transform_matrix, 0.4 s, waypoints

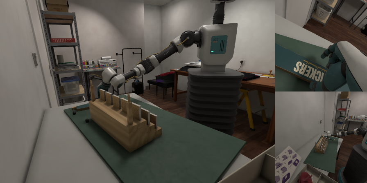R 267 -757 62, 9 -20 -98, -77 -64 6, 45, tips 15 6 124, 15 88 126, 7 43 74, -10 40 66, -21 39 60. Base. Camera 1102 -246 387, -92 -26 -29, -26 96 -4
matrix: 0.634 -0.768 0.091 0.267 -0.745 -0.638 -0.197 -0.757 0.210 0.057 -0.976 0.062; gripper: 0.045; thumb: 0.015 0.006 0.124; index: 0.015 0.088 0.126; middle: 0.007 0.043 0.074; ring: -0.010 0.040 0.066; little: -0.021 0.039 0.060
base: 0.000 0.000 0.000

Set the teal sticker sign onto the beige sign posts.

matrix: 0.634 -0.768 0.091 0.267 -0.744 -0.638 -0.197 -0.757 0.209 0.057 -0.976 0.029; middle: 0.007 0.044 0.074; little: -0.022 0.039 0.060
